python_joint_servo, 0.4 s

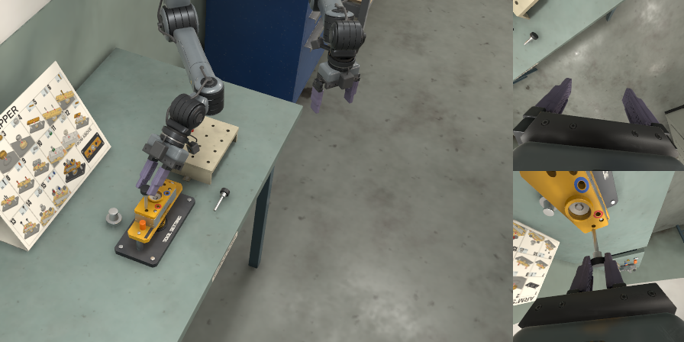R joints 9 -1 9 83 57 -43 -3, 498 -493 199, 31 -64 -70, 90 43 0, 24. L joints 20 -8 -27 90 6 -112 22, 490 29 293, 0 0 -100, 0 100 0, 94. Torso joints 710. Base. Camera 1588 -898 1461, -58 38 -72, 47 88 8
right.servo_j([0.153, -0.020, 0.162, 1.443, 1.003, -0.749, -0.054])
right.gripper.move(0.024)
left.servo_j([0.349, -0.136, -0.467, 1.573, 0.108, -1.946, 0.384])
left.gripper.move(0.094)
torso.move(0.710)
base.move(0.000, 0.000, 0.000)

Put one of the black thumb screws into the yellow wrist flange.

right.servo_j([0.145, -0.022, 0.175, 1.433, 0.962, -0.743, -0.026])
right.gripper.move(0.000)
